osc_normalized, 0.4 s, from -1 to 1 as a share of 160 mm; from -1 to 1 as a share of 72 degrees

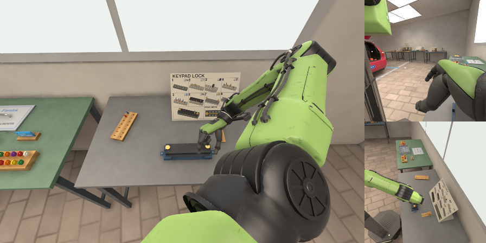R 232 -335 240, -38 59 -71, 57 75 32, 40, tips 15 9 124, 15 84 126, 7 44 74, -10 40 66. Base. Head -46 52. Camera 103 -55 799, 43 -45 -78, -72 -70 0

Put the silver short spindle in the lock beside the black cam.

done
